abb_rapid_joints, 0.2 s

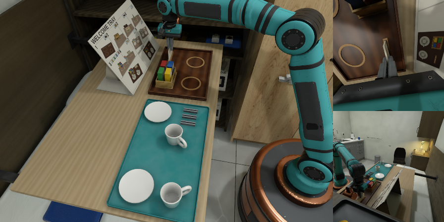R joints 24 24 75 0 81 62, 822 -344 76, 0 0 -100, 100 6 0, 3. Camera 544 644 727, 20 -64 -74, -96 -27 -4
MoveAbsJ [24.2,24.0,74.9,-0.2,80.9,62.4], vmax, fine, tool0;
g_MoveTo 2.8;

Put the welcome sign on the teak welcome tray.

MoveAbsJ [24.3,24.1,75.0,-0.2,80.8,62.5], vmax, fine, tool0;
g_MoveTo 0.2;
